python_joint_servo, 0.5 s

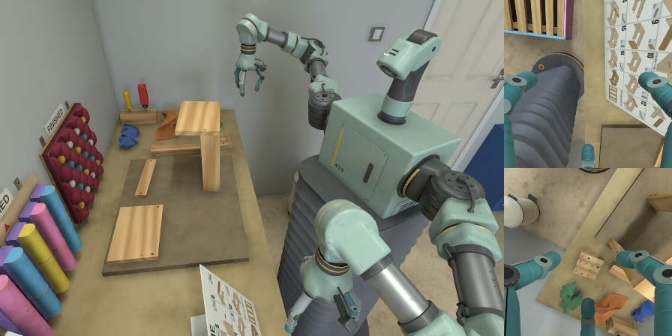R joints 77 125 -58 106 -128 138 128, 111 -624 389, 0 0 -100, 97 -26 0, 74, tips 0 -44 147, 39 23 147, -39 22 147. L joints 84 49 -65 128 -134 139 38, 379 223 318, 0 0 -100, 98 20 0, 128, tips 0 72 147, 63 -36 147, -62 -36 146. Torso joints 471. Base. Camera 659 404 900, -40 -67 -63, -88 46 6
right.servo_j([1.338, 2.181, -1.010, 1.857, -2.240, 2.403, 2.240])
right.gripper.move(0.074)
right.move_thumb(0.000, -0.044, 0.147)
right.move_index(0.039, 0.023, 0.147)
right.move_middle(-0.039, 0.022, 0.147)
left.servo_j([1.466, 0.861, -1.130, 2.237, -2.337, 2.434, 0.659])
left.gripper.move(0.128)
left.move_thumb(0.000, 0.072, 0.147)
left.move_index(0.063, -0.036, 0.147)
left.move_middle(-0.062, -0.036, 0.146)
torso.move(0.471)
base.move(0.000, 0.000, 0.000)

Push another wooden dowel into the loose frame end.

right.servo_j([1.382, 2.158, -1.254, 1.757, -2.162, 2.106, 1.771])
right.gripper.move(0.032)
right.move_thumb(0.000, -0.021, 0.147)
right.move_index(0.019, 0.011, 0.147)
right.move_middle(-0.020, 0.011, 0.147)
left.move_thumb(0.000, 0.073, 0.146)
left.move_index(0.062, -0.036, 0.147)
left.move_middle(-0.063, -0.036, 0.146)
